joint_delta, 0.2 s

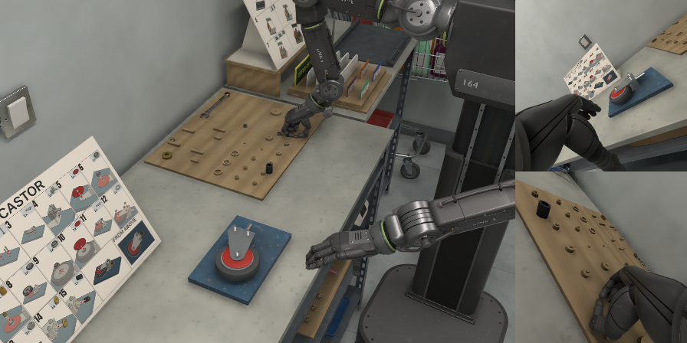R joints 29 99 -125 118 -27 -58 174, 77 -526 6, 0 0 -100, 42 -91 0, 5, tips 14 26 90, 15 49 91, 5 37 62, -8 33 55, -18 33 50. L joints 73 0 -101 54 103 -19 -25, 588 -167 117, 12 -27 -96, -41 87 -29, 81, tips 13 10 103, 18 -89 104, 3 -90 105, -11 -90 102, -24 -88 86. Torso joints 840. Base. Camera 1316 101 938, -68 -41 -61, -52 85 0

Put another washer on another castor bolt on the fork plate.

R500499500499501500500495t501506497i501495497m500500497r500500497l501500498 L500499501499500499499500 B500500500
